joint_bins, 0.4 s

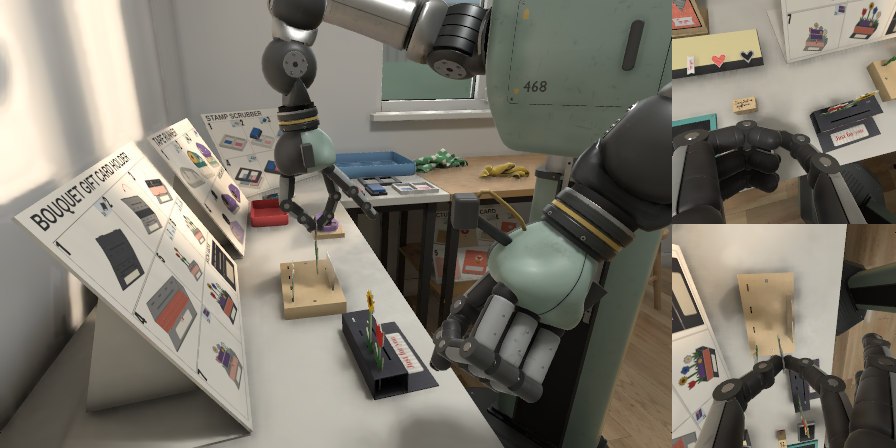R joints 120 48 -124 120 -71 19 7, 434 -243 146, -12 6 -99, -86 49 13, 0, tips 0 -9 144, 23 90 139, 0 5 146, -23 89 140. L joints 112 40 -128 124 -30 -17 -153, 526 66 119, 40 -43 -81, -73 -69 0, 0, tips 0 0 145, 23 -11 108, 0 -12 108, -23 -11 108. Torso joints 668. Base. Camera 788 216 355, -61 -71 -35, -75 66 -1

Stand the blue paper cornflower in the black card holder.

117 80 142 110 141 136 153 0 128 128 128 128 125 130 128 128 128 128 127 129 128 128 128 128 128 128 128 0 128 128 128 128 128 128 128 128 128 128 128 128 128 128 128 128
